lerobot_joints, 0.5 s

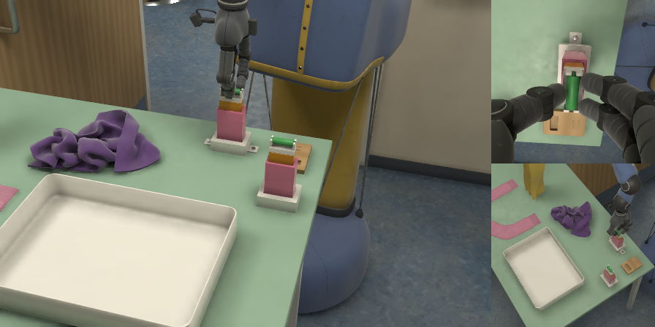R joints 133 17 -110 129 -59 28 7, 508 36 160, 0 0 -100, -96 -26 0, 13, tips 0 -18 177, 15 17 178, -15 17 178. Torso joints 538. Camera 1507 603 803, -71 -38 -60, -48 88 2
{"j1.pos": 133.0, "j2.pos": 17.1, "j3.pos": -109.7, "j4.pos": 129.4, "j5.pos": -59.1, "j6.pos": 27.8, "j7.pos": 7.5, "grip.pos": 8, "thumb_x.pos": 0.0, "thumb_y.pos": -18.3, "thumb_z.pos": 176.6, "index_x.pos": 15.2, "index_y.pos": 16.9, "index_z.pos": 178.2, "middle_x.pos": -15.2, "middle_y.pos": 17.0, "middle_z.pos": 178.0, "t1.pos": 537.5}

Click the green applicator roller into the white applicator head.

{"j1.pos": 132.7, "j2.pos": 17.0, "j3.pos": -109.8, "j4.pos": 129.5, "j5.pos": -59.1, "j6.pos": 27.4, "j7.pos": 7.6, "grip.pos": 0, "thumb_x.pos": 0.0, "thumb_y.pos": -13.8, "thumb_z.pos": 176.6, "index_x.pos": 15.2, "index_y.pos": 12.1, "index_z.pos": 178.2, "middle_x.pos": -15.2, "middle_y.pos": 12.6, "middle_z.pos": 178.0, "t1.pos": 537.6}
